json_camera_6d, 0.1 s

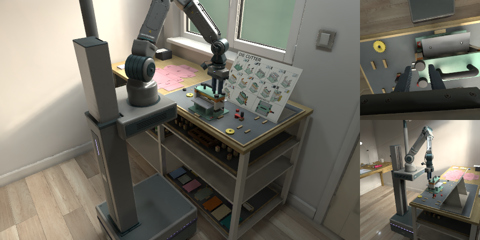R 190 -153 1315, 1 86 52, -56 -43 71, 34. Base. Camera 738, -2 -85 -52
{"arm": {"position": [0.190, -0.153, 1.315], "rotation": [-0.829, 0.296, -0.474, -0.559, -0.425, 0.712], "gripper": 0.034}, "base": [0.000, 0.000, 0.000]}

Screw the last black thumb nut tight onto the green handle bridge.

{"arm": {"position": [0.184, -0.194, 1.308], "rotation": [-0.731, 0.361, -0.579, -0.682, -0.371, 0.630], "gripper": 0.034}, "base": [0.000, 0.000, 0.000]}
